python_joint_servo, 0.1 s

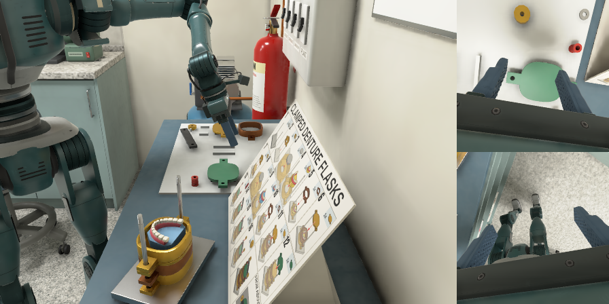R joints 119 47 -94 114 -65 98 -113, 377 -176 1225, 0 0 -100, 0 -100 0, 110. L joints 60 93 -89 124 -130 63 93, 341 458 953, 27 26 -93, 74 -67 2, 69. Torso joints 501. Base. Camera 1038 -150 1347, -69 58 -43, 65 76 0
right.servo_j([2.081, 0.823, -1.647, 1.984, -1.131, 1.703, -1.963])
right.gripper.move(0.110)
left.servo_j([1.044, 1.631, -1.548, 2.169, -2.269, 1.103, 1.620])
left.gripper.move(0.069)
torso.move(0.501)
base.move(0.000, 0.000, 0.000)

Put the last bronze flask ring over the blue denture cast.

left.servo_j([0.986, 1.753, -1.599, 2.171, -2.350, 0.970, 1.636])
